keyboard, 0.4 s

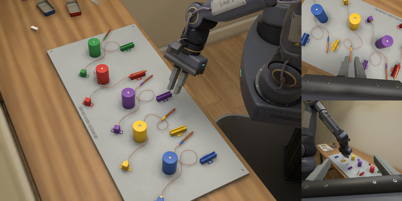R 167 669 1244, -27 7 -96, -95 -19 25, 110. L 80 889 837, -29 91 -31, -73 0 69, 13. Camera 993, 1 75 66, 100 -1 0

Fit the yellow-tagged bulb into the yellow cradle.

L> a27 f53 s31 i2 l2
